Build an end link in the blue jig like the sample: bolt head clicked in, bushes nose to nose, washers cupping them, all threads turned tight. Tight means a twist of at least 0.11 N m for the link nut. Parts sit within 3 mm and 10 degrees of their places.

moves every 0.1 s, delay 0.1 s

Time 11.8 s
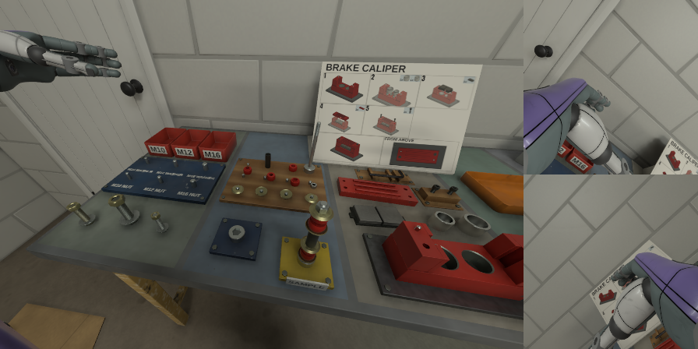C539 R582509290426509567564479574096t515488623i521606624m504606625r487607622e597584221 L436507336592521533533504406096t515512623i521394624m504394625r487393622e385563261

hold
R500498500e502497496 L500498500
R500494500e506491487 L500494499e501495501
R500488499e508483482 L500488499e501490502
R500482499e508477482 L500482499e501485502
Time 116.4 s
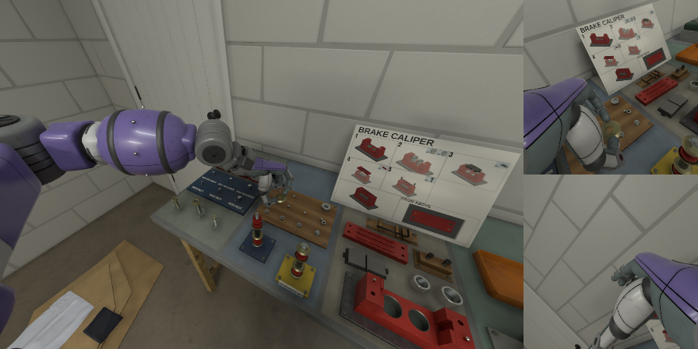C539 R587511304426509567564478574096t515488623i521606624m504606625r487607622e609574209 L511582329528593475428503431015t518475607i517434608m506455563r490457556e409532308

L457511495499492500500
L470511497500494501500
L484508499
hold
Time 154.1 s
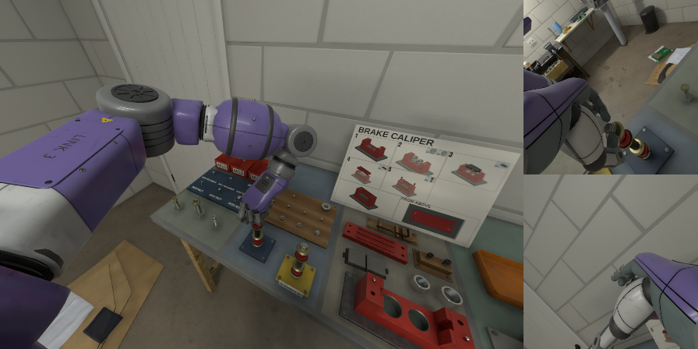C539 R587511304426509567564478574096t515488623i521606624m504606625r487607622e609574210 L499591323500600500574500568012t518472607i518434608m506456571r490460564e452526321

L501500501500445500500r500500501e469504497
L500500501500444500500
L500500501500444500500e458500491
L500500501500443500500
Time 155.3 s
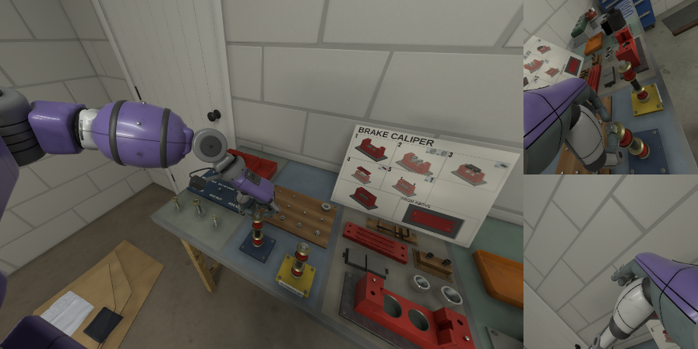C539 R587512304426509567564478574096t515488623i521606624m504606625r487607622e609575210 L499592324499600500400499503012t518472607i517434608m506457574r490460566e408520306

L499500499500467499500e492506494
L499500500500467500500
L499499501500463501500
L500500501500460500500
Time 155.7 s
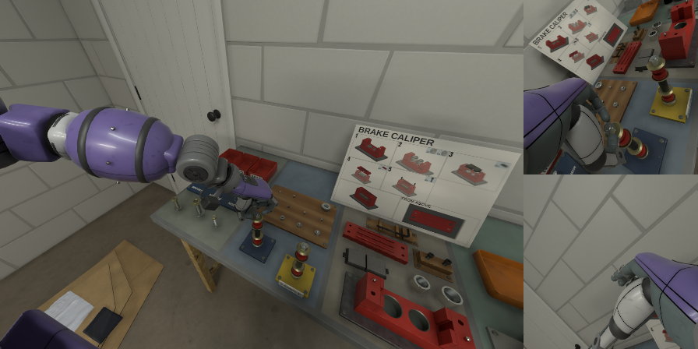C539 R587511304426509567564479574096t515488623i521606624m504606625r487607622e610574210 L499592324499600500408499460012t518472607i517434608m506457574r490460566e406521304

L500500501501456500500
L500500501501450500500
L500500501500446500500e544502527
L500500500500443500500
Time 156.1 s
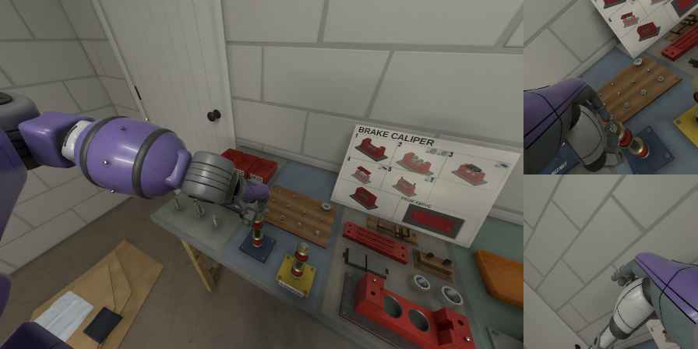C539 R587511304426509567564478574096t515488623i521606624m504606625r487607622e610574210 L498591324500600500451499413012t518472607i517434608m506457574r490460566e413524310

L500500499501448501500e554502523
L500500499501469501500
L500500499500489501500
hold
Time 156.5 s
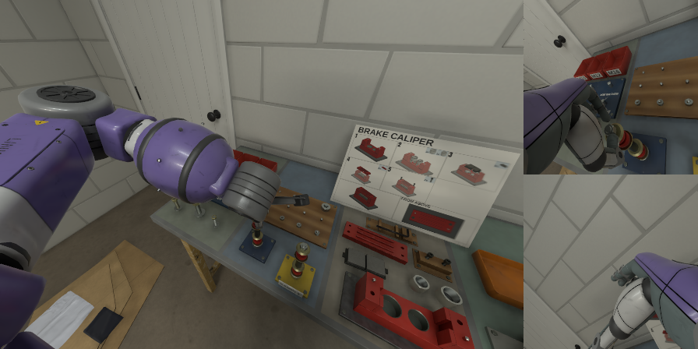C539 R587512304426509567564478574096t515488623i521606624m504606625r487607622e609574210 L498592324501600501516501401012t518472607i517434608m506457574r490460566e431525318

hold
Lt499496500i500503500
Lt500495500i501505500
Li501505500
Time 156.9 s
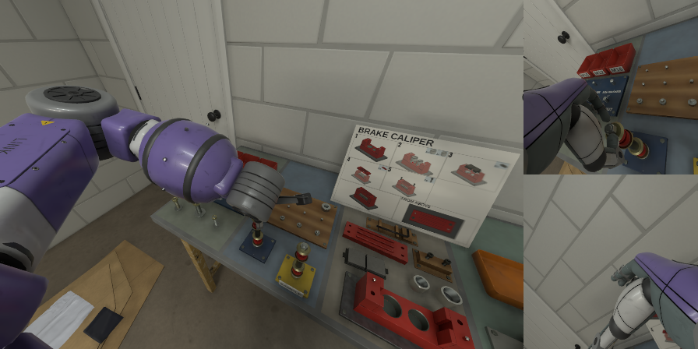C539 R587512304426509567564479574096t515488623i521606624m504606625r487607622e609575210 L498592324500600500518500402011t518471607i517435608m506457574r490460566e432525318

Li501505500
Lt500503500i500505500
Lt500503500i500501500
Lt500499498i500502498
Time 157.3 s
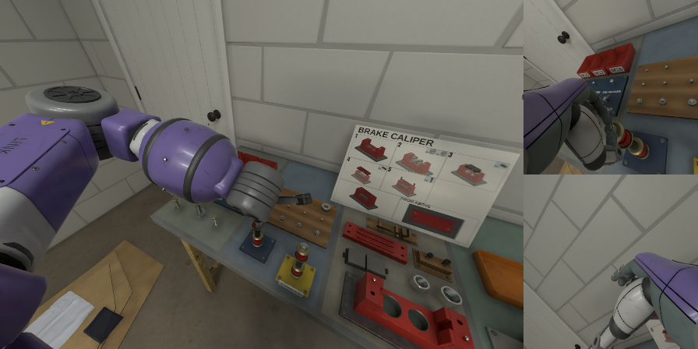C539 R587512304426509567564478574096t515488623i521606624m504606625r487607622e609575210 L498592324500600500518500402006t518470607i518441608m506457574r490460566e432525318

Lt500494497i501504497m500500497r500500497
L500500500500505500500t500492497i501507496
L500500501500526500500i501506497m500500497r500500497
L500500501500546500500t500493498i501508497m500500497r500500497e454496481
L500500501500555500500m500500497
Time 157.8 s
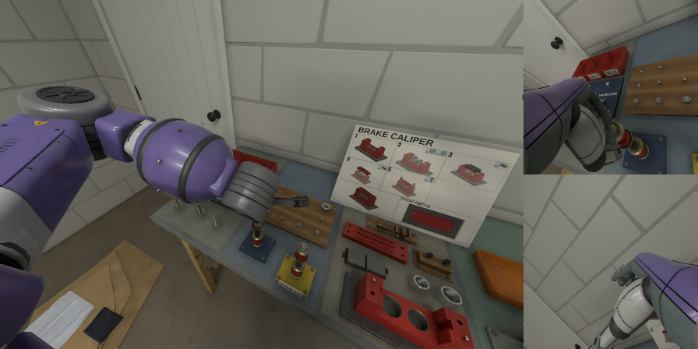C539 R587512304426509567564479574096t515488623i521606624m504606625r487607622e609575210 L498592324500600500503500400004t518468606i518441607m506457571r490460563e428525317

L500500500500556499500m500500497r500500497
L501501500500551499500t501493497m500500497r500499497e463497476
L501501500500546499500e481489484
L501501500499543499500m500500497r500499498
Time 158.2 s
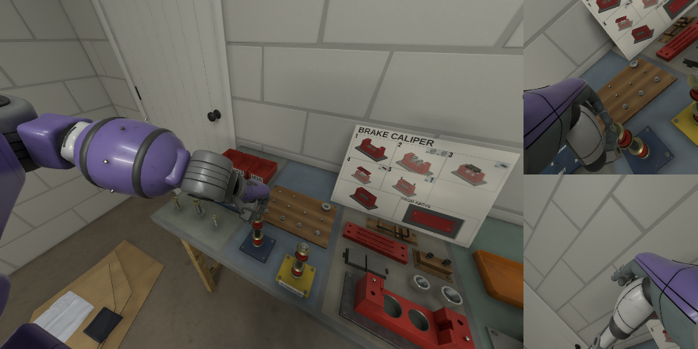C539 R587511304426509567564478574096t515488623i521606624m504606625r487607622e610574210 L499592324499600500432499427003t518467607i518441608m506457567r490460559e409524307

L500500501499538499500
L500500501500535499500m500499498r500499498
L501500501501535500500e503509504
L501500501501536500500e506521507
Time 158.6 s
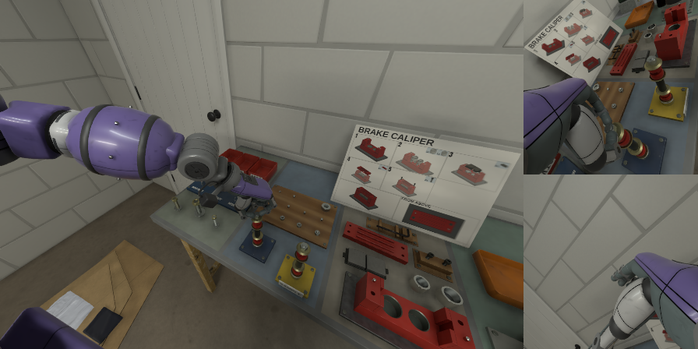C539 R587511304426509567564478574096t515488623i521606624m504606625r487607622e610574210 L499591324499600499403499477003t518467607i518441608m507456564r490458557e406520304

L501501500500539500500e510527510
L501501499500542499500
L500501498499548500500
L501500499500553500500
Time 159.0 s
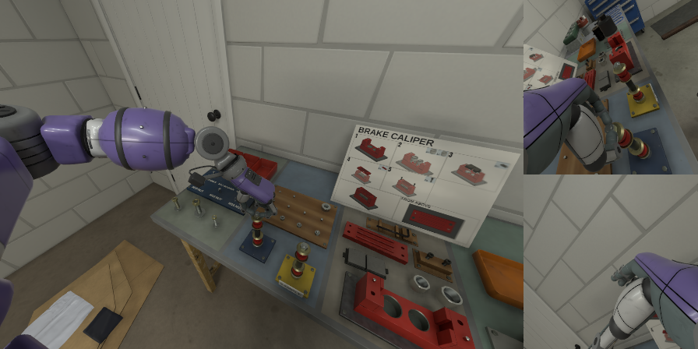C539 R587511304426509567564478574096t515488623i521606624m504606625r487607622e609574210 L499592324500600500406500534004t518467607i518442608m506456563r490458556e411529309

L501501499500557500500e544506523
L501501498500558500500
L500501498500558500500e549500517
L499501499500557501500e548493513
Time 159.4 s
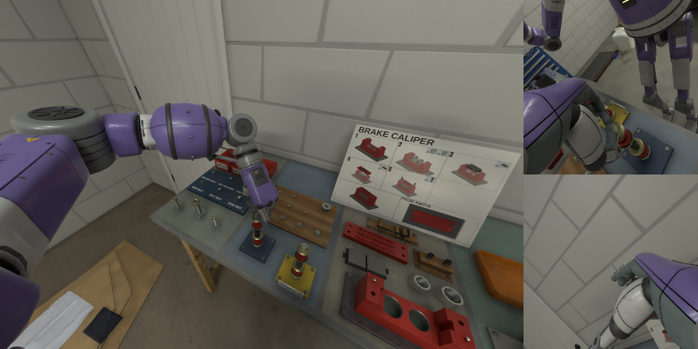C539 R587511304426509567564479574096t515488623i521606624m504606625r487607622e610574210 L499591323500600500459500591004t518467607i518442608m506456563r490458556e428532317

L499501499501556501500
L499501499501556501500e538494506
L499501500501556501500e535487504
L499501500501549501500t500496498i501505498r500499500e525483501
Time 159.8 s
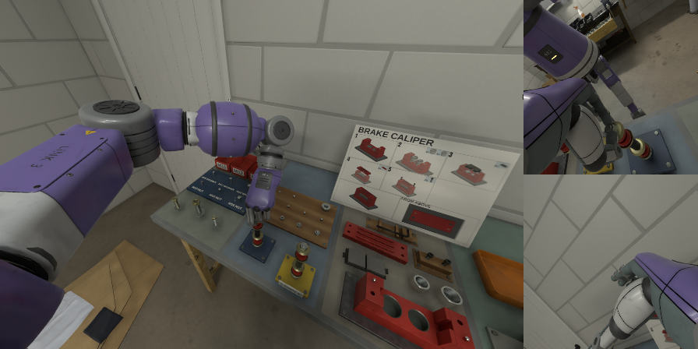C539 R587512304426509567564479574096t515488623i521606624m504606625r487607622e609574210 L499592323501600499540501592004t518467607i518442608m506456563r490458556e446530321

L499500501501528501500t500499500i500501500r500499500
Lt500501500i500499500r500501500
Lt500502500i500498500r500501500
L499501501501500500500t500503500i500498499
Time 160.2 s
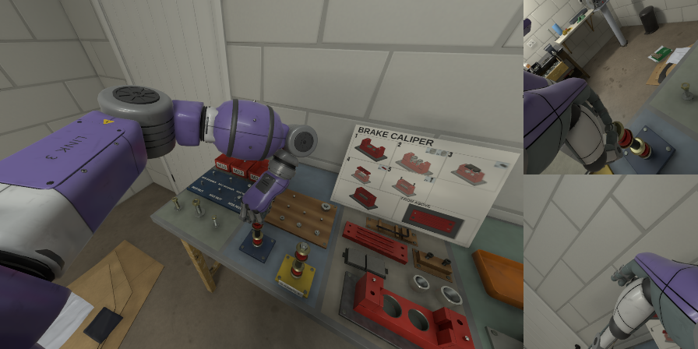C539 R587511304426509567564478574096t515488623i521606624m504606625r487607622e609574210 L499592323500600499576501565005t518468607i518441609m506456563r490457556e453526322

Lt500503500i500498500
Lt499504500i499494500m500501503r500501503
Lt499502500i499495500m500500506r500501505
Lm500500506r500500506
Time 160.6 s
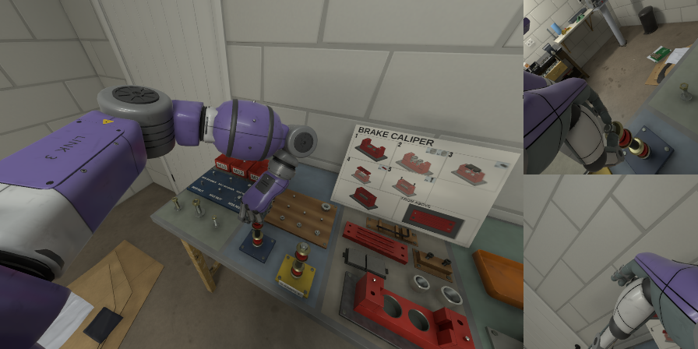C539 R587511304426509567564479574096t515488623i521606624m504606625r487607622e609574210 L499592323500600500576500565010t518472607i518437608m506456564r490458557e453526321

Lm500500506r500501506
L500500500500491500500m500500505r500501505
L501500500500470500500e489503500
L501500501500452500500
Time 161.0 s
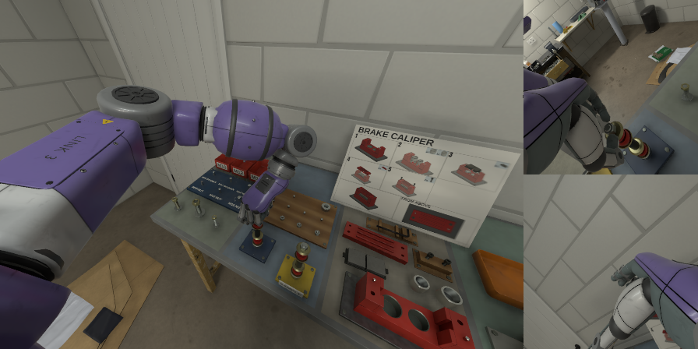C539 R587511304426509567564478574096t515488623i521606624m504606625r487607622e609574210 L499592323500600500573500569013t517473607i517434608m506456572r490460564e452526321

L500500501500445500500i500501500e468503497
L500500501500444500500m500500501
L500499501500443500500e457500491
L500499501500443500500
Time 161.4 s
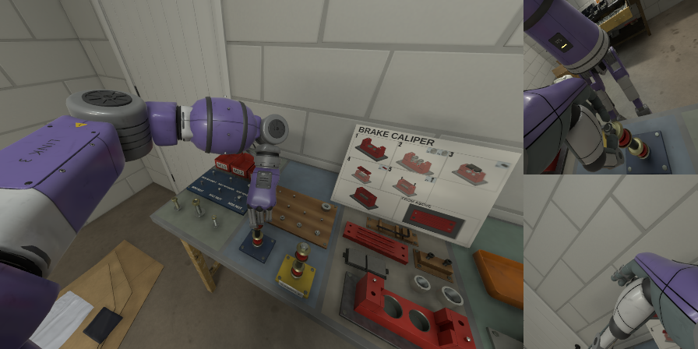C539 R587511304426509567564479574096t515488623i521606624m504606625r487607622e610574209 L499592323499600500506500600012t517473607i517434608m507456574r490460566e440528320

L500500501500443499500e452497483
L500500501500444499500
L499500501500443499500e456493477
L499500500500447499500
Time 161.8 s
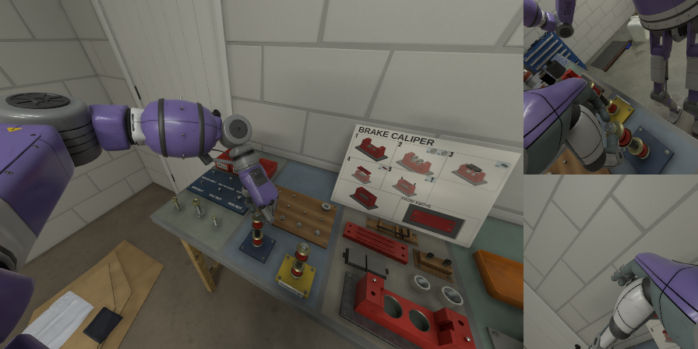C539 R587511304426509567564478574096t515488623i521606624m504606625r487607622e610574210 L499592324499600500429499570012t517473607i517434608m507456574r490460566e420527314

L500499500500455499500e475484482
L500500500500462500500
L500500500500464500500
L499501499500465500500e490498492
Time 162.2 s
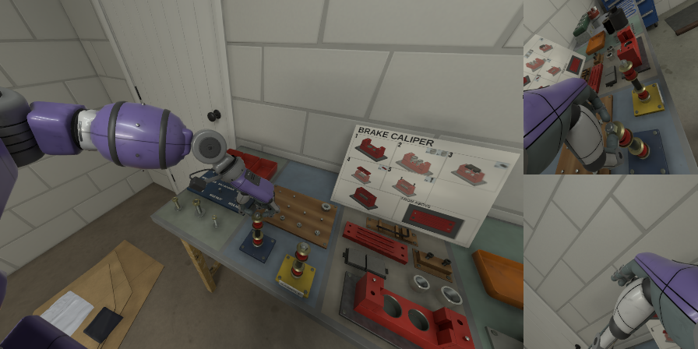C539 R587512304426509567564478574096t515488623i521606624m504606625r487607622e609575210 L499592324499600500400499508012t517472607i517434608m507456574r490460566e409521307

L499499499500466500500e490511494
L499500500500465500500
L499500501500462500500
L500499501500458500500
